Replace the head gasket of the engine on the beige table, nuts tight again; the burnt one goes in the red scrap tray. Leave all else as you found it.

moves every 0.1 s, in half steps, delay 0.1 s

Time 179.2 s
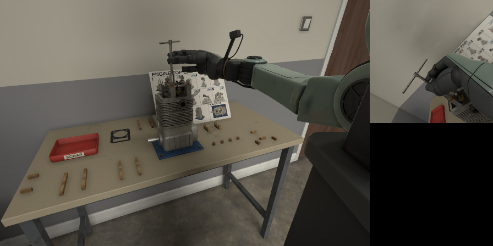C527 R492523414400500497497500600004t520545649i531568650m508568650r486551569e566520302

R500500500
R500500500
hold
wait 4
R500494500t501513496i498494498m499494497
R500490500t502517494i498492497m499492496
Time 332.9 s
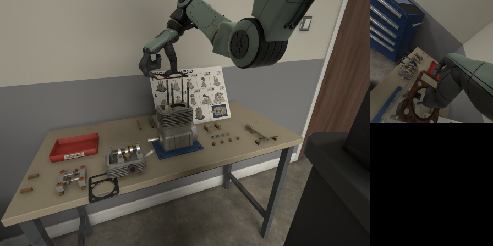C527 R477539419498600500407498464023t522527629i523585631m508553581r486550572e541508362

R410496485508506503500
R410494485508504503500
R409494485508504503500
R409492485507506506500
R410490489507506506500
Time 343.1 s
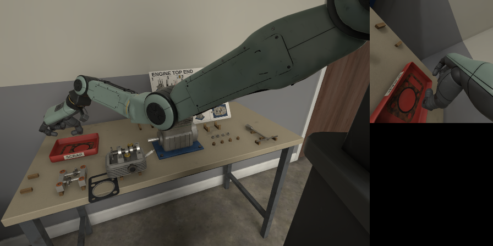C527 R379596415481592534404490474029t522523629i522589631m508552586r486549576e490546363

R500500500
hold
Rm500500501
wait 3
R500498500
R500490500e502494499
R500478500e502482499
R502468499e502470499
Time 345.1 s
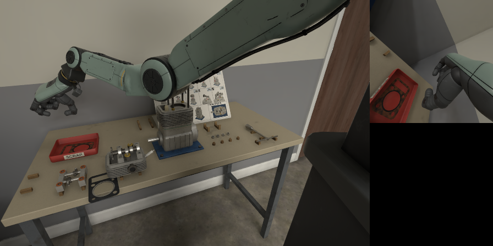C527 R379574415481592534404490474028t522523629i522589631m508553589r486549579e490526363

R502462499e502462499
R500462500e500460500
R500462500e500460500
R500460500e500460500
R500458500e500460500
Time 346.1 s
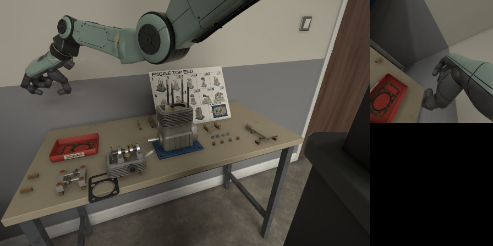C527 R379553415481592534404490474028t522523629i522589631m508553589r486549579e490504363

hold
R501500502
hold
hold
hold
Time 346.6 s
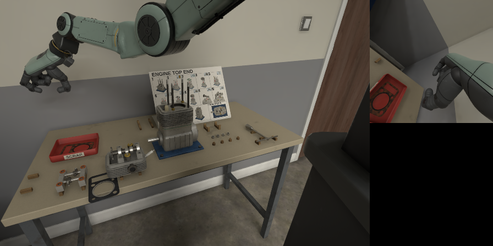C527 R379551415481592534404490474028t522523629i522589631m508553589r486549579e490501363

Rt500499502i500502503m500500502
Rt501493512i500511513m499502518
Rt502479519i502525518m498521544
Rt501469516i507530513m499557554
Rt500474507i508522505m501561539
Rt497486500m502549515
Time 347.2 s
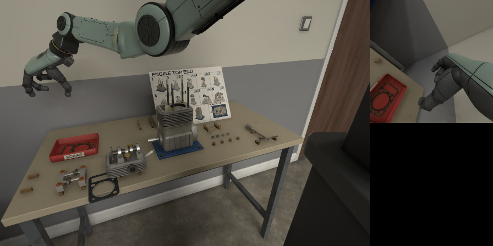C527 R379551415481592534404490474088t523497649i526620650m506588644r486549579e490501363

Rt496494499i503503500m502525502
Rt497497499
hold
R501500497t500504501m500500499
R502508484503496497500t500509501i500497500m500496499
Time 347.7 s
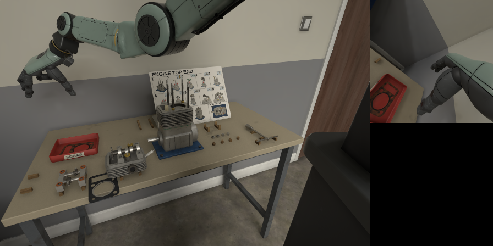C527 R379551415481592534404490474115t520487647i531624650m509625650r486549579e490501363

R504522465505492491500t500512501i500494500m500493500
R509538440511486484500t500511500i500492500m500490500
R514550417515480478500t500510500i500492499m500489500
R519554409517478473500t500510500i500492499m500489500
R525556408518476470500t500511500i500491500m500490500
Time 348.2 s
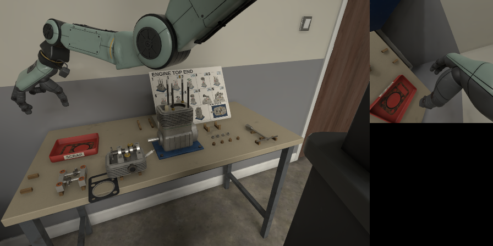C527 R381559403488591539407503463093t520503649i531614650m508614650r486549579e491507356

R534554409520476471500t500512500i500490500m500489500
R539550409520478471500t500511500i500489500m500489500
R546546410521478469500t500510500i500489500m500489500
R553542411523476468500t500508500i500489500m500489500
R561540414525476467500t500508500i500489500m500489500
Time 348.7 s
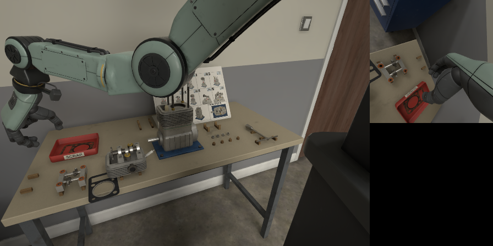C527 R393574376503582557425540447056t520521649i531596650m508596650r486549579e493516340

R566534417527478466500t500508500i500489500m500489500
R572526420529480467500t500509500i500489500m500489500
R578520424531480467500t500509500i500489500m500490500
R582514429532482469500t500502500i500498500m500499500
R585510435535482470500t500499500i500499500m500499500
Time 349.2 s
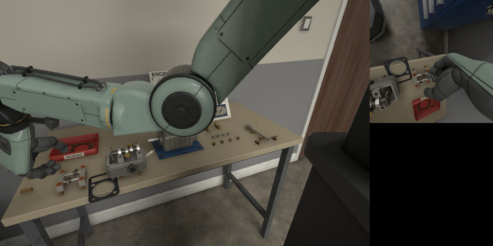C527 R413581354510561579454573450027t520533649i531579650m508579650r486549579e502527323

R577522447536484471500t500501500i500498500m500498500
R563544459536488473500i500498500m500499500
R549566472535486476500t500508498i500496499m500497499r500500499
R537582480533482481500t500502500i500499500m500499500r500499501
R535586485530480485500t500503500i500498500m500498500r500499500
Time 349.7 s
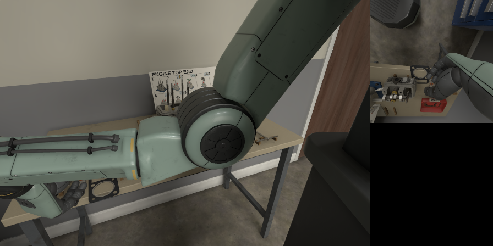C527 R430589344508531595478593471024t520535649i531577650m508578650r486549579e512533311

R537584486528476484500t500505499i500497499m500497499r500500498
R539580485526472484500t500499500i501500500m500500501r501500500
R536570487520474487500i500501500m500501500r500500501
R532558488515476489500r500500502
R520536491508484492500
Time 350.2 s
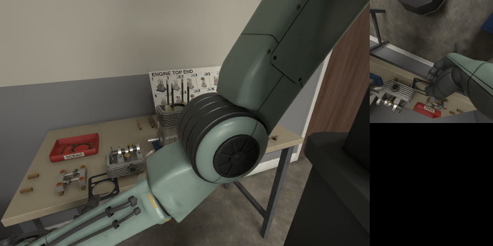C527 R440612340486502599498600497021t520537648i531576650m508576650r487548579e513533304

R510514498503494497500
hold
hold
hold
hold
hold
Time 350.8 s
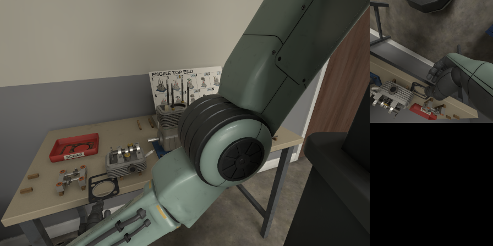C527 R442615339481500598500600500022t520536648i531576650m508577649r486548580e514534302

R499500507
R496500515
R494500522
R495498528
R496500530
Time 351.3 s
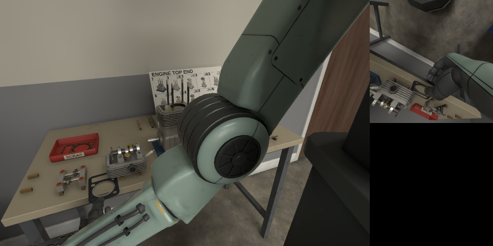C527 R441615343482500598500600500022t520536648i531576650m508577649r486548580e513534304

R495500528
R495498524
R496500517
hold
hold
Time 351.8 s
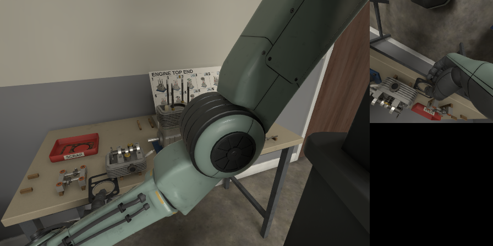C527 R440615349482500598500600500022t519536648i531576650m508577649r486548580e514534307

R500498500
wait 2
Rt500501500i500499500m500499500
Rt500505500i500496500m500496500
hold
Rt500504500i500496500m500496500
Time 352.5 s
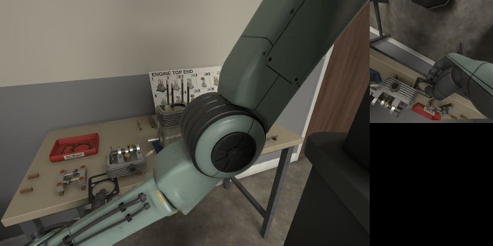C527 R440615350481500598500600500019t520537648i531575650m508576649r486548580e514534307

Rt500504500i500496500m500496500
Ri500496500m500496500
Rt500504500i500495500m500496500
Rt500504500i500495500m500496500
Rt500504500i500495500m500496500
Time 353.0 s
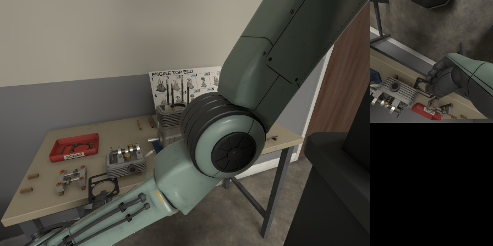C527 R440615350481500598500600500006t520543648i531568650m508569649r486548580e514534307

Rt500504500i500495500m500496500
R500500500t500504500i500496500m500496500
Rt500506498i499497499m500498499r500500499
Rt502520492i497491496m499492496r500500497
Rt504532485i496485493m498487492r500500496
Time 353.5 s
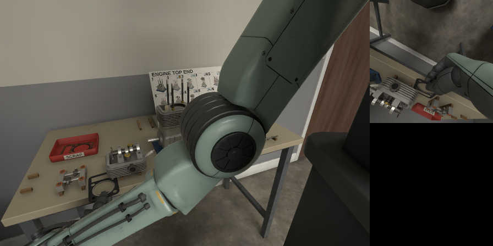C527 R440615350481500598500600500000t520547649i531564651m508564650r486548580e514534307

Rt505534483i496482491m498485491
R501500497t505534483i496481491m499483491r500500497
R503500488m500484491r500500497
R509498476r500500497
R516498462m505486492r500501497
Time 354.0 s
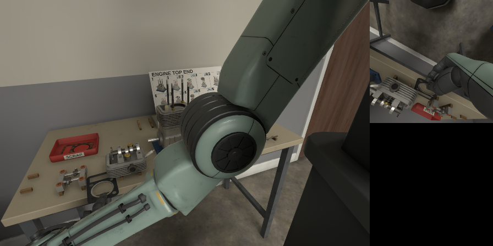C527 R440615348481500598500600500000t519549648i529564650m502562648r486549574e514534307

R520498452i498480491r500501497
R521496449
R520496450t503534483r500501497
R517492453i494483492r500501497
R515488460
